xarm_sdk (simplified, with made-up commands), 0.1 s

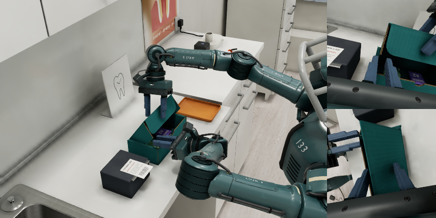R 600 -110 135, -7 34 -94, 98 -14 -13, 50. L 556 -15 97, 97 -14 -18, -14 -99 0, 16. Base. Camera 189 895 867, 30 -78 -55, -94 -33 -4
right.set_servo_cartesian([599.6, -109.9, 134.8, -172.3, -19.2, 79.5])
right.set_gripper_position(388)
left.set_servo_cartesian([555.6, -14.8, 96.9, 179.5, -79.8, -7.4])
left.set_gripper_position(125)
base.move(0.0, 0.0, 0.0)

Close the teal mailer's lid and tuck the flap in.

right.set_servo_cartesian([595.9, -109.4, 129.8, -176.0, -19.3, 80.7])
right.set_gripper_position(379)
left.set_servo_cartesian([540.7, -5.9, 111.4, 197.7, -77.1, -25.8])
left.set_gripper_position(187)
base.move(-0.1, 0.1, 0.0)
